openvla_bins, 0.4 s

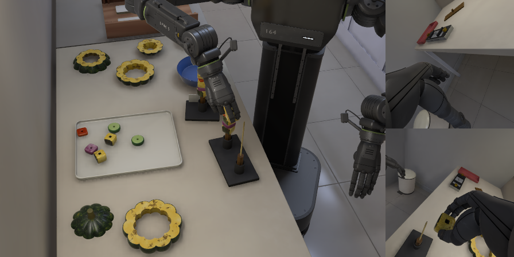R 102 -42 1192, 29 64 72, 23 68 -70, 26, tips 13 20 104, 20 58 105, 5 59 105, -8 35 47, -18 35 43. L 436 137 1245, 0 72 70, 31 -66 68, 81, tips 13 10 103, 18 -89 104, 3 -90 105, -11 -90 102, -24 -88 86. Base. Camera 1850, 0 -72 -70

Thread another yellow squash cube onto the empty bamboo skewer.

148 128 134 128 128 128 35 128 130 127 128 127 128 128 128 128 128 129 127 128 128 128 128 128 128 128 128 128 255 128 128 128 128 128 128 128 128 128 128 128 128 128 128 128 128 128 128
